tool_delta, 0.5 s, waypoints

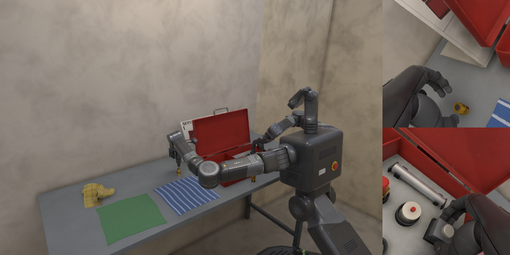R 417 733 1512, 0 100 2, -56 -2 83, 33, tips 15 22 125, 25 70 126, 6 70 126, -10 43 56, -22 42 51. L -80 701 1346, 0 100 -1, 7 -1 -100, 38, tips 15 -20 124, 24 -73 125, 6 -73 125, -10 -41 66, -21 -39 60. Base. Camera 782, 0 34 94, 100 1 0

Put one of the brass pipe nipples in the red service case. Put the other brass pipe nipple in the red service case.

R500500501500500500509t500496500i499506500m500505500r500498505l501497506 L500500500500500500501t500500500i500500500m500500500r500500500l501500499 B500500500
